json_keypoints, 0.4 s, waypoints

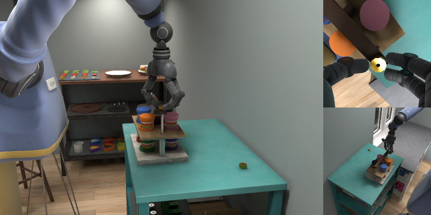R 559 -167 210, 0 0 -100, 79 -62 0, 25, tips 0 -25 159, 15 23 160, -15 23 160. Base. Camera 454 -1282 530, 9 96 -27, 100 -9 0
{"arm": {"points": [558.2, -167.2, 330.4, 541.0, -153.0, 210.3, 576.6, -181.0, 210.5], "thumb": [0.0, -24.7, 158.8], "index": [15.2, 23.1, 160.2], "middle": [-15.2, 23.2, 160.0]}, "base": [0.0, 0.0, 0.000]}

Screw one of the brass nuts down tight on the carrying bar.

{"arm": {"points": [558.5, -166.9, 330.1, 543.9, -158.0, 210.0, 574.4, -176.8, 210.2], "thumb": [0.0, -22.6, 158.6], "index": [15.2, 16.2, 160.2], "middle": [-15.2, 16.3, 160.0]}}
